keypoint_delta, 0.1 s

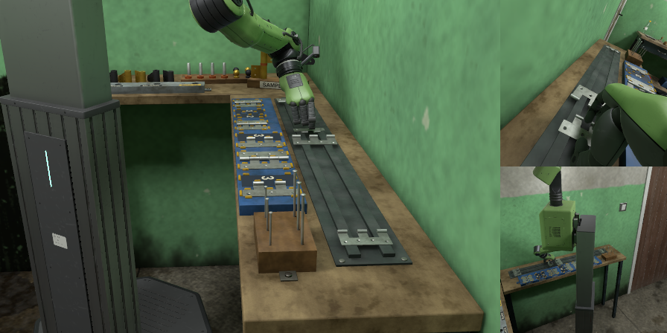R 146 389 1230, 21 98 2, 9 0 -100, 15, tips 17 26 106, 17 69 108, 6 43 74, -10 40 66. Base. Camera 406, 0 37 93, 100 0 0

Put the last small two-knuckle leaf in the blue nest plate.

R501507501497500504497500495t501500501i500500500m500500500r500500500 B500500500
